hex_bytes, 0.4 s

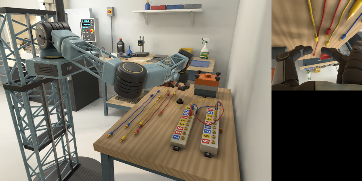R 278 420 1186, 1 84 54, -92 -20 33, 24, tips 0 -25 158, 30 122 159, 0 22 160, -30 125 156. Base. Camera 1350, 0 35 94, 100 0 0

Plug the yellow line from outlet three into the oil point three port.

8B47D29237768117E4D77800800800800800800800800800800800800800800800
